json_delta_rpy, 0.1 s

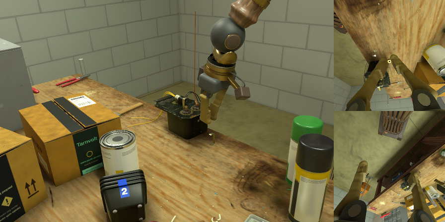R 363 21 379, 0 0 -100, 0 100 0, 100. L 495 456 134, 22 -10 -97, 38 93 -1, 8. Camera 322 1119 468, 36 -83 -42, -93 -37 -6

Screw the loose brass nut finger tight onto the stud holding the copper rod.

{"left": {"position": {"x": 7.7, "y": -20.6, "z": 3.0}, "rotation": {"roll": -0.4, "pitch": -1.5, "yaw": -4.2}}}
